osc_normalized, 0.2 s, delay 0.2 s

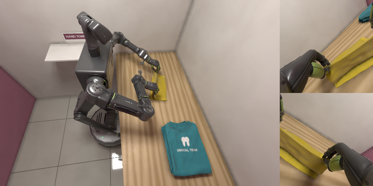R 438 27 106, 31 2 -95, 95 -7 30, 0, tips 15 47 121, 24 59 126, 4 59 126, -13 52 122, -28 53 109. L 477 260 106, 29 -11 -95, -92 23 -31, 0, tips 16 -43 123, 23 -58 126, 5 -57 126, -13 -50 121, -27 -51 110. Base. Camera 233 -625 1020, 7 56 -82, 100 -2 7

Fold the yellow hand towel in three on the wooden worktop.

[-0.063, 0.008, -0.062, 0.006, -0.016, 0.012, 1.00, 0.000, 0.000, 0.000, 0.000, 0.000, 0.000, 0.000, 0.000, 0.000, 0.000, 0.000, 0.000, 0.000, 0.000, 0.000, -0.067, 0.009, -0.056, -0.001, -0.013, -0.001, 1.00, 0.000, 0.000, 0.000, 0.000, 0.000, 0.000, 0.000, 0.000, 0.000, 0.000, 0.000, 0.000, 0.000, 0.000, 0.000, 0.000, 0.000, 0.000]
